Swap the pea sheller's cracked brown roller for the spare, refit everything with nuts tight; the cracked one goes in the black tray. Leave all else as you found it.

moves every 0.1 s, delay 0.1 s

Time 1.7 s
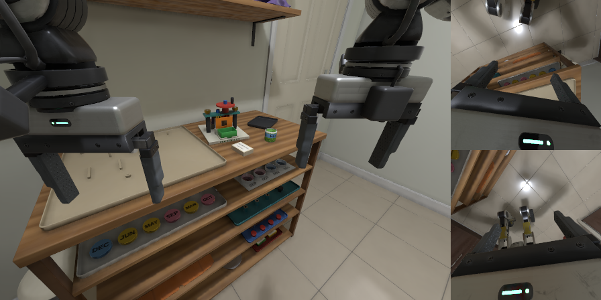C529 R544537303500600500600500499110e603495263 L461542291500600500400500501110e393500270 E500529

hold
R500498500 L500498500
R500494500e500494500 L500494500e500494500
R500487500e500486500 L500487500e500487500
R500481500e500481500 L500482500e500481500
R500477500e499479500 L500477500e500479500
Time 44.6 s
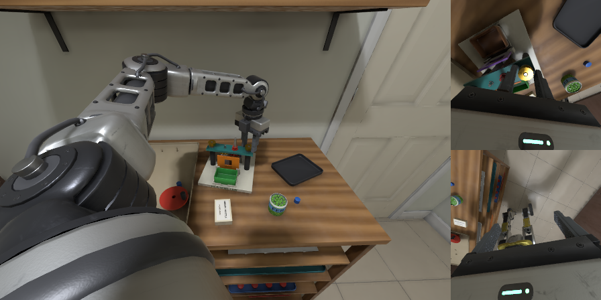C537 R591537240500600500560500420110e595494169 L520596376500600500559500419036e456528347 E553537

L500500500500553500500
L500500500500553500500
L500500500500552500500
L500500500500552500500
L499500500500553500500e500499500
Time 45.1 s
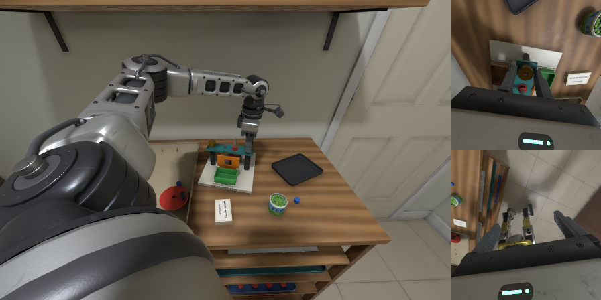C537 R591537239500600500560500420110e595494169 L521595376500600500465500406036e456528346 E553537

L500500500500553500500
L501500500500553500500
L500500500500553500500
L499500500500553500500
L500500500500553500500e500500500
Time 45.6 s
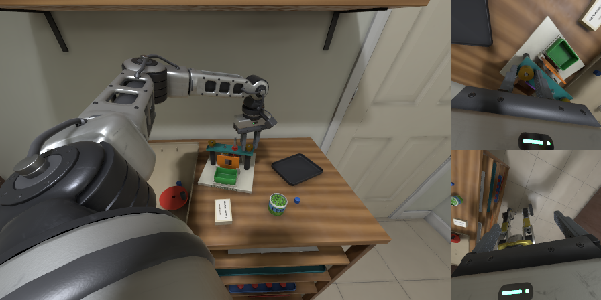C537 R591537240500600500560500420110e595494169 L521595376500600500402500478036e456528347 E553537

L500500500500553500500
L500500500500551500500
L500500500500544500500
L500500500500532500464
L500500500500506500500e501497500
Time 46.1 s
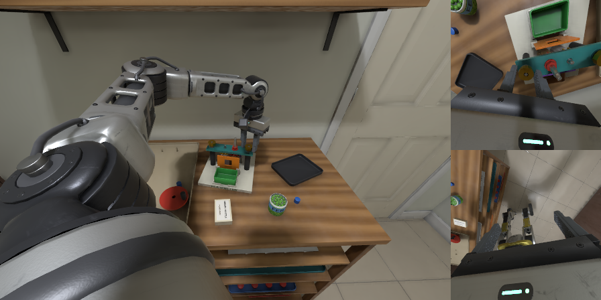C537 R591537240500600500560500420110e595494169 L520596376500600500425500566036e455530347 E553537

L500500500500480500500
L500500500500461500500
L500500500500451500500
L500500500500448500500
L500500500500447500500e501498500
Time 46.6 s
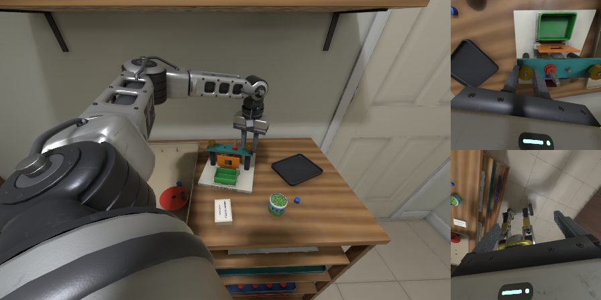C537 R591537240500600500560500420110e595494169 L520596376500600500409500542028e455529346 E553537

L500500500500447500500
L500500500500447500500
L500500500500447500500
L500500500500447500500e502495500
L500500500500447500500
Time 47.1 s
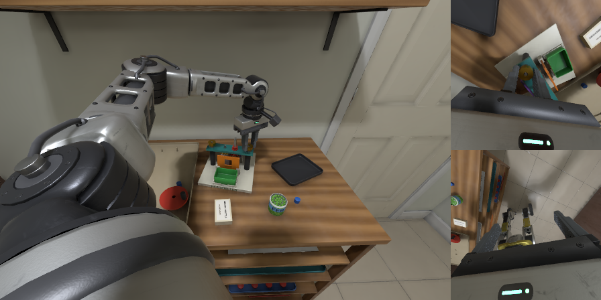C537 R591537239500600500560500420110e595494169 L520596376500600500415500447028e456529346 E553537

L500500500500447500500
L500500500500447500500
L500500500500446500500
L500500500500446500500
L500500500500447500500e501498500
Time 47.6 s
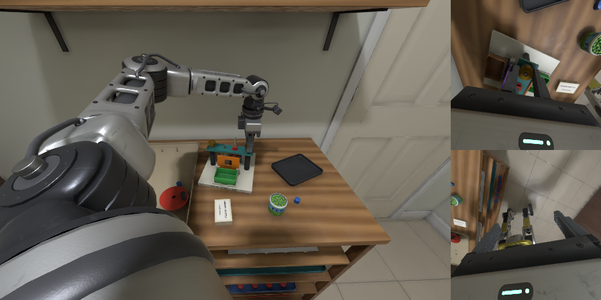C537 R591537239500600500560500420110e595494169 L520596376500600500509500400028e456528346 E553537

L500500500500447500500
L500500500500447500500
L500500500500447500500
L500500499500447500500e501497500
L500500499500447500500
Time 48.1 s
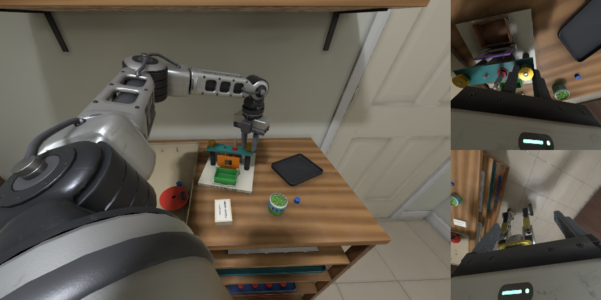C537 R591537239500600500560500420110e595494169 L520596376500600500588500453028e456527346 E553537

L500500499500447500500
L500500499500447500500
L500500499500447500500e501498500
L500500499500447500500
L500500500500447500500
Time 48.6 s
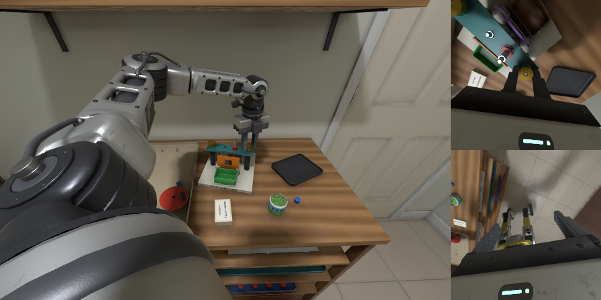C537 R591537239500600500560500420110e595494169 L520596376500600500587500549028e456526346 E553537

L501500500500447500500
L501500500500449500500e502497500
L501500500500456500500
L500500500500466500500
L500500500500481500500
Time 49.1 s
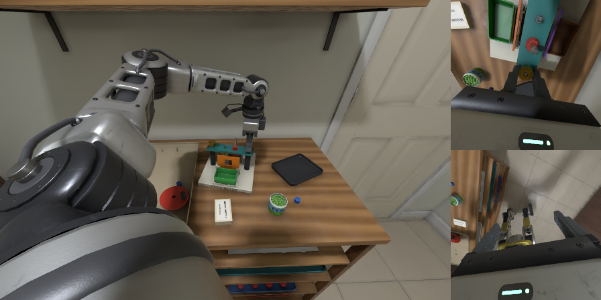C537 R591537239500600500560500420110e595494169 L520595376500600500512500599028e457525346 E553537

L500500500500493500500
hold
hold
L501500500500514500510
L501500500500528500507
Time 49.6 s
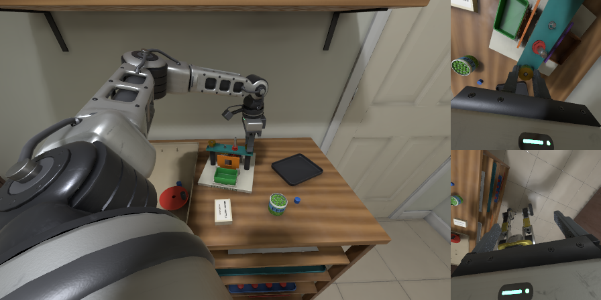C537 R591537240500600500560500420110e595494169 L520595376500600500494500600028e456525346 E553537

L501500500500540500500
L500500500500549500500e500500500
L500500500500553500500
L501500499500553500500
L500500500500553500500
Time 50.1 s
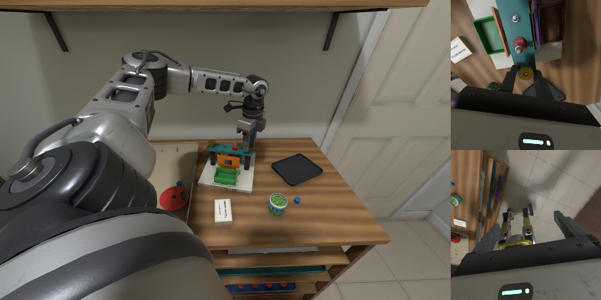C537 R591537239500600500560500420110e595494169 L520595376500600500565500576035e456526346 E553537

L500500500500553500500e500500500
L500500500500553500500
L500500500500553500500
L499500500500553500500
L499500500500553500500e500499500
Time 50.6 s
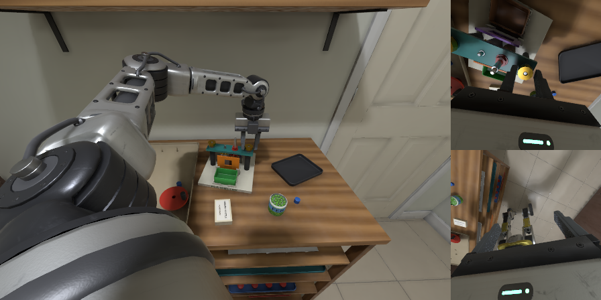C537 R591537240500600500560500420110e595494169 L521595376500600500599500487035e456527346 E553537

L500500500500553500500
L501500500500553500500
L500500500500552500500
L499500500500552500500
L500500500500553500500e500500500
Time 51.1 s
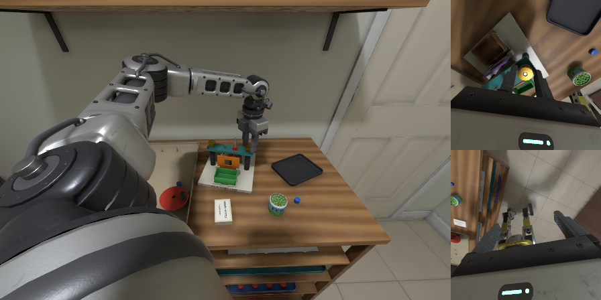C537 R591537240500600500560500420110e595494169 L520595376500600500543500410035e456528346 E553537

L500500500500553500500
L500500500499553500500
L500500500499553500500
L500500500500553500500e500500500
L500500500500553500500
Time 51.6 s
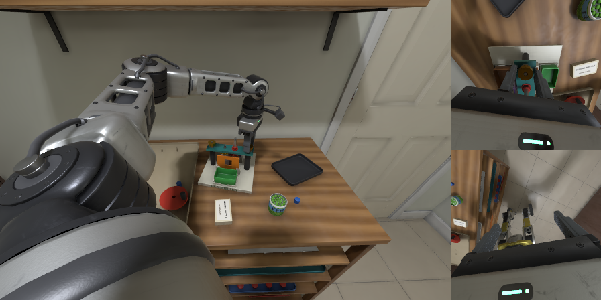C537 R591537240500600500560500420110e595494169 L520595376500600500448500415035e456528347 E553537

L500500500500553500500
L500500501500553500500e501498500
L500500501500553500500
L500500500500553500500
L500501499500553500500
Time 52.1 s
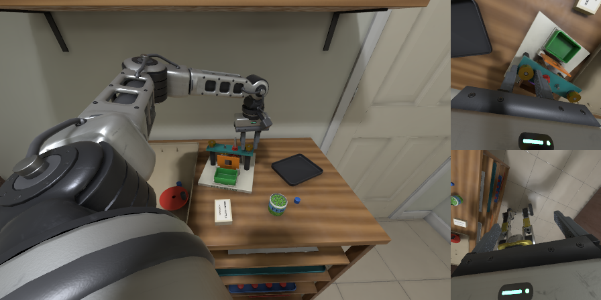C537 R591537240500600500560500420110e595494169 L520595376500600500401500488035e456528346 E553537

L500500500500551500500
L500500500500544500500
L500500500500532500465
L500500500500506500500
L500500500500480500500e502495500
